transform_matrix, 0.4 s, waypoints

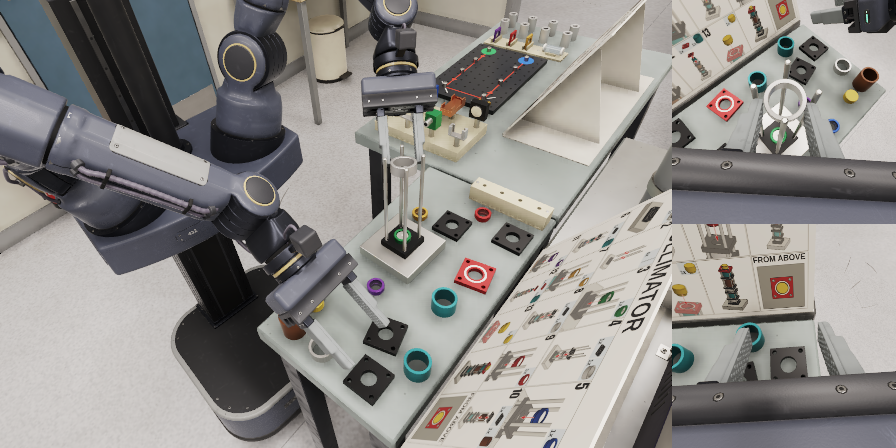R 609 -39 117, 78 10 -61, 13 -99 0, 62. L 469 191 202, 57 -51 -64, -66 -75 1, 39. Base. Camera 834 -220 630, -56 41 -72, 67 74 -9
right matrix: 0.609 0.132 0.782 0.609 0.081 -0.991 0.104 -0.039 0.789 0.000 -0.615 0.117; gripper: 0.062
left matrix: 0.484 -0.664 0.570 0.469 -0.425 -0.748 -0.510 0.191 0.765 0.005 -0.644 0.202; gripper: 0.039
base: 0.000 0.000 0.000

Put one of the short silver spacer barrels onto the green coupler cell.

right matrix: 0.609 0.132 0.782 0.609 0.081 -0.991 0.104 -0.038 0.789 0.000 -0.615 0.118
left matrix: 0.485 -0.663 0.571 0.470 -0.424 -0.749 -0.510 0.191 0.765 0.005 -0.644 0.105; gripper: 0.036
